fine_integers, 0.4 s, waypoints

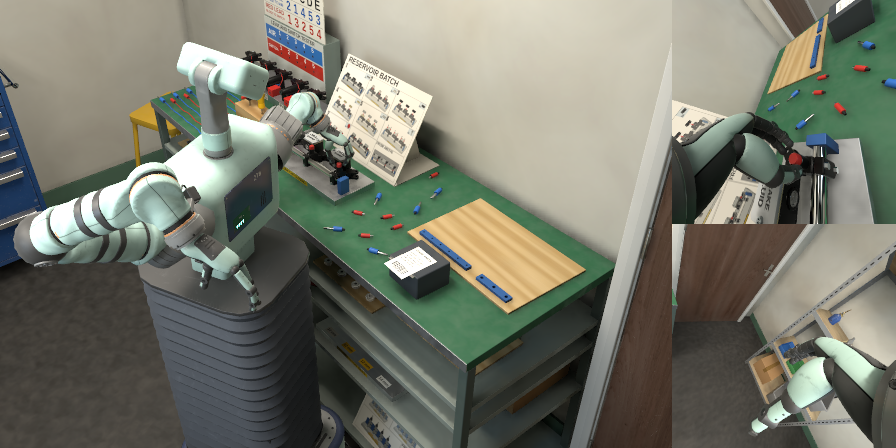R 354 -433 504, 0 0 -100, 100 0 0, 81, tips 13 -10 103, 18 89 104, 3 90 105. L 25 530 114, 1 0 -100, -96 -29 0, 24, tips 13 -21 104, 20 -58 105, 6 -57 105. Base. Camera 937 -1089 1284, -40 69 -60, 88 47 -4
35353,-43306,50444,-22188,-22232,-62,8060,1261,-1036,10329,1783,8899,10428,339,8962,10528,2533,52952,11355,25263,-18670,109,2399,1253,-2083,10410,2029,-5756,10501,571,-5729,10457,0,0,0

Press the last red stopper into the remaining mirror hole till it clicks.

35337,-43335,50444,-22189,-22215,-5,8060,1258,-1031,10331,1785,8896,10429,337,8960,10529,2420,52853,17818,25257,-18677,150,3972,1253,-1302,10409,2028,-6481,10500,571,-6604,10456,-10,5,-1
